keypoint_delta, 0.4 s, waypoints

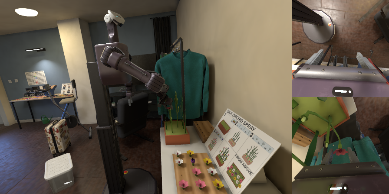R 165 416 1208, 32 82 47, -82 0 57, 47. L -203 404 1445, 0 100 0, 4 0 100, 110. Base. Camera 614, -2 24 97, 99 10 0

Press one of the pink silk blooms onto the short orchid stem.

R500500500513501491488501508 L500500500500500500500500500 B500500500
